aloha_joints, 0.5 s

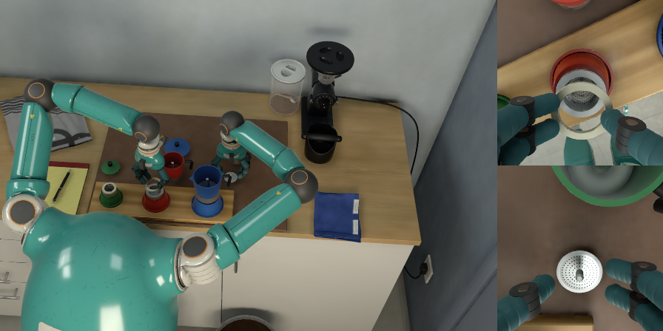R joints 116 71 -81 103 -80 86 -47, 518 -201 44, 1 0 -100, 26 -97 1, 39, tips 0 -29 145, 12 28 146, -12 28 146. L joints 141 47 -83 116 -63 82 -9, 357 -2 128, 0 1 -100, -27 -96 -1, 32, tips 0 25 145, 12 -24 147, -12 -24 146. Torso joints 381. Base. Camera -628 -481 1551, 61 12 -78, 24 -97 4
[2.457, 0.821, -1.451, 2.022, -1.104, 1.439, -0.155, 0.25, 0.000, 0.025, 0.145, 0.012, -0.024, 0.147, -0.012, -0.024, 0.146, 2.025, 1.235, -1.417, 1.803, -1.396, 1.495, -0.822, 0.31, 0.000, -0.029, 0.145, 0.012, 0.028, 0.146, -0.012, 0.028, 0.146, 0.381, 0.000, 0.000, 0.000]

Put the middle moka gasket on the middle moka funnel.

[2.421, 0.806, -1.500, 2.047, -1.167, 1.383, -0.140, 0.13, 0.000, 0.018, 0.143, 0.012, -0.018, 0.145, -0.012, -0.018, 0.145, 2.005, 1.232, -1.426, 1.810, -1.413, 1.473, -0.819, 0.31, 0.000, -0.029, 0.145, 0.012, 0.028, 0.146, -0.012, 0.027, 0.146, 0.381, 0.000, 0.000, 0.000]
